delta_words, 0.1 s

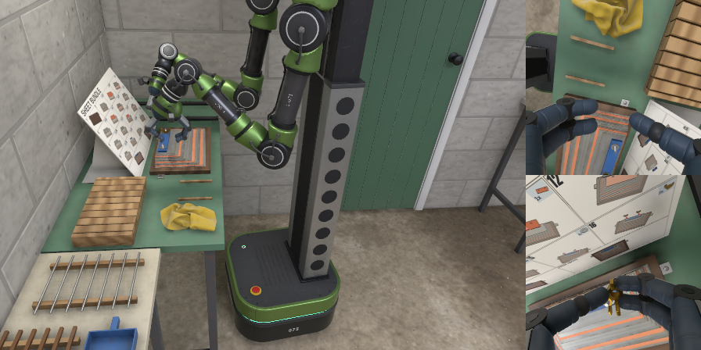R -398 670 1403, -15 98 -11, 23 14 96, 7, tips 0 -13 128, 12 11 130, -12 11 131. L -267 604 1073, 0 100 -1, -96 -1 -27, 33, tips 0 25 129, 12 -24 131, -12 -24 130. Base. Camera 1583, 3 56 83, 100 -5 0

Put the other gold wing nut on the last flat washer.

R right 19 up 3 near 64 tipaway 3 ccw 10 tipright 2 close 7t500504498i500498499m500496498 L close 1t500500500i500500500m500500500 B500500500
